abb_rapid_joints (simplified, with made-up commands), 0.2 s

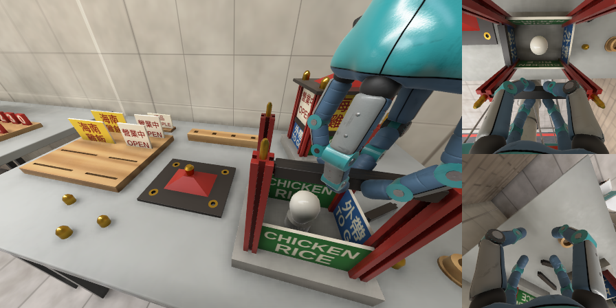R joints 81 88 -101 114 -89 60 120, 388 -417 130, 1 0 -100, -19 98 0, 55, tips 0 -34 123, 34 0 123, 0 34 123, -34 0 123. L joints 98 16 -79 105 -86 82 64, 290 -55 215, -1 0 -100, 72 -70 -1, 21, tips 0 18 122, 18 0 122, 0 -17 123, -17 0 122. Torso joints 418. Base. Head 15 35. Camera 162 23 308, 79 21 -57, 26 -97 0
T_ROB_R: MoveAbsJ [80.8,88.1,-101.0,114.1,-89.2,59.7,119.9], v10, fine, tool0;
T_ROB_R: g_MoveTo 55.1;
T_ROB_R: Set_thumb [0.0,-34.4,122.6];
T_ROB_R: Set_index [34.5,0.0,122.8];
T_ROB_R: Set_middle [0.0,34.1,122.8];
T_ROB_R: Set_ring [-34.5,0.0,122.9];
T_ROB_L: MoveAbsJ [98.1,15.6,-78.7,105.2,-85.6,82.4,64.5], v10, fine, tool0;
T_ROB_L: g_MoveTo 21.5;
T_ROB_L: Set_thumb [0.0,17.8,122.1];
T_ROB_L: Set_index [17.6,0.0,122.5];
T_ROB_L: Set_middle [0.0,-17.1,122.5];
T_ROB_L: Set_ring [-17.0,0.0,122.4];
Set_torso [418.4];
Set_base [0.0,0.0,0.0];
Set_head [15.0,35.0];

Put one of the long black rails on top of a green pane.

T_ROB_R: g_MoveTo 54.7;
T_ROB_R: Set_index [34.2,0.0,122.8];
T_ROB_R: Set_middle [0.0,34.2,122.8];
T_ROB_R: Set_ring [-33.9,0.0,122.8];
T_ROB_L: MoveAbsJ [95.7,14.4,-81.7,104.6,-88.9,80.3,64.5], v150, fine, tool0;
T_ROB_L: g_MoveTo 6.5;
T_ROB_L: Set_thumb [0.0,10.7,119.0];
T_ROB_L: Set_index [5.7,1.0,116.5];
T_ROB_L: Set_middle [2.0,-6.1,117.5];
T_ROB_L: Set_ring [-7.0,1.0,117.4];
Set_head [14.9,35.0];
